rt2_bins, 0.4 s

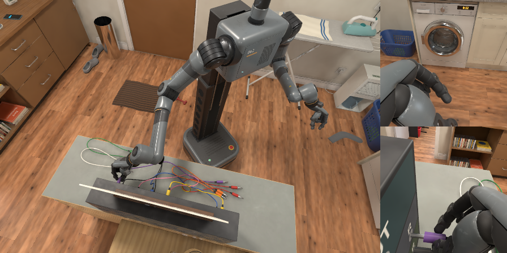R 189 -771 111, 31 -35 -89, -86 -50 -10, 1, tips 17 34 123, 25 58 125, 6 45 64, -14 43 57. L 482 239 167, 48 -30 -83, -35 -93 14, 12, tips 17 -27 123, 25 -66 125, 6 -44 75, -13 -40 67. Base. Camera 594 -684 1076, -43 31 -85, 52 85 5

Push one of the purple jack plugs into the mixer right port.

0 128 127 128 128 128 128 255 128 132 126 128 124 126 128 128 127 128 128 128 128 128 128 128 128 128 223 128 128 128 128 128 128 128 128 128 128 128 128 128 128 128
